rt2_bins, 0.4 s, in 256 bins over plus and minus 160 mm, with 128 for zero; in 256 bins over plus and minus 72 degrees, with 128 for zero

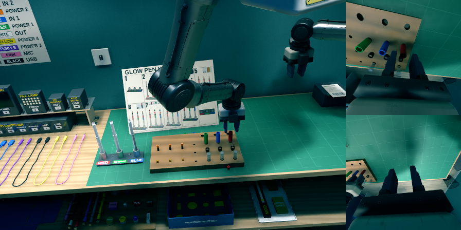R 210 -260 249, 0 0 -100, -39 -92 0, 32. L 224 49 98, 0 0 -100, -47 -88 0, 32. Base. Camera -465 608 770, 75 -34 -56, -47 -88 -9

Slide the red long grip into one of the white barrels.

0 128 128 128 128 128 128 167 128 129 108 128 128 128 167 128 128 128
